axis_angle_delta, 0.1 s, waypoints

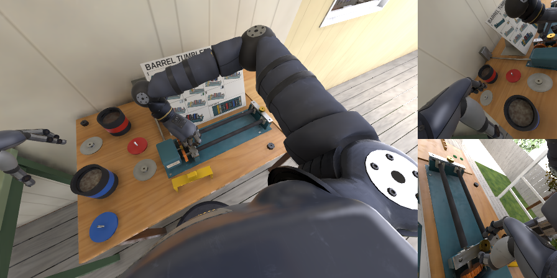R 400 -82 922, 0 0 -100, -76 -65 0, 34, tips 15 22 124, 24 71 125, 6 71 126, -10 41 66, -22 39 59. L 430 300 1040, 0 0 -100, -87 50 0, 96, tips 15 12 123, 21 -106 124, 4 -106 125, -13 -107 122, -28 -104 102. Base. Camera 112 -30 1385, 47 -22 -85, -43 -90 0

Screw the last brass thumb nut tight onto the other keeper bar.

right position: 0.0 0.0 0.0; rotation: -0.32 -0.19 -0.93 1.0; gripper: 2.4; thumb: 0.0 0.5 0.0; index: 0.0 -0.6 0.0; middle: 0.0 -0.5 0.0; little: 0.0 0.0 0.0
left position: 0.0 0.0 0.0; rotation: -0.52 -0.21 0.83 0.5
base: 0.0 0.0 -0.1
